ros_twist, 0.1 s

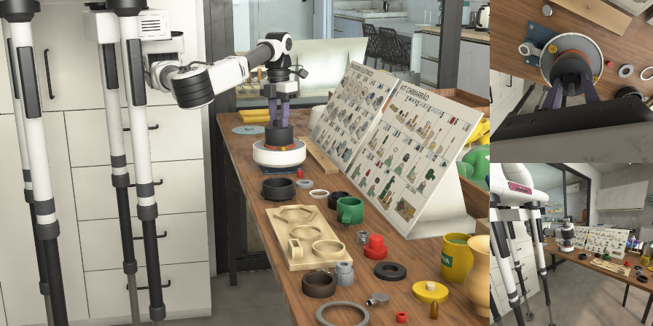R 516 -200 139, 0 0 -100, 28 -96 0, 35. Base. Camera -273 -1662 527, 40 87 -29, 90 -43 -3

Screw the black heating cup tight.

twist: {linear: {x: 0.000, y: -0.001, z: 0.000}, angular: {x: 0.05, y: -0.01, z: 0.01}}
gripper: {position: 0.021}
cmd_vel: {linear: {x: 0.000, y: 0.000}, angular: {z: 0.00}}
